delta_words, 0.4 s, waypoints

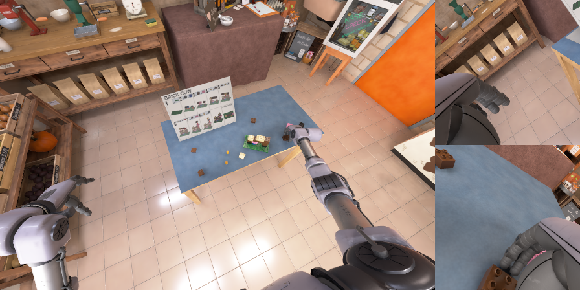R 462 824 497, 0 100 0, -1 0 100, 42, tips 15 18 124, 23 75 125, 5 75 125, -11 40 66, -27 38 60. L -456 535 80, 0 100 0, 39 0 -92, 96, tips 15 12 123, 26 -105 124, 5 -106 125, -16 -106 122, -40 -102 103. Base. Head -23 62. Camera 842, 0 88 47, 100 0 0

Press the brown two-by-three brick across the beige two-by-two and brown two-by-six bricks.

R up 1 tipaway 0 close 9t500504500i500495500m500495500r500500499l500500499 L right 0 B500500500 E501500
